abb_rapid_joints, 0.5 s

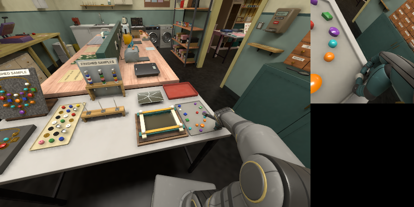R joints -12 -5 -26 126 -40 31 60, 444 -143 8, 0 0 -100, 71 -71 0, 5, tips 14 25 90, 15 50 91, 6 37 62. Torso joints 407. Base. Head 8 42. Camera 39 170 528, 73 10 -68, 14 -99 0
MoveAbsJ [-11.6,-4.6,-25.9,125.7,-40.2,30.9,60.5], vmax, fine, tool0;
g_MoveTo 5.2;
Set_thumb [14.3,25.4,90.2];
Set_index [15.1,49.7,91.5];
Set_middle [5.7,36.6,61.7];
Set_torso [407.1];
Set_base [0.0,0.0,0.0];
Set_head [8.0,41.9];

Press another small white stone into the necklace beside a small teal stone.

MoveAbsJ [-12.6,-9.9,-24.9,123.1,-36.5,37.3,53.4], vmax, fine, tool0;
g_MoveTo 0.0;
Set_thumb [15.5,31.7,88.0];
Set_index [16.3,44.1,88.9];
Set_middle [5.7,36.7,57.7];
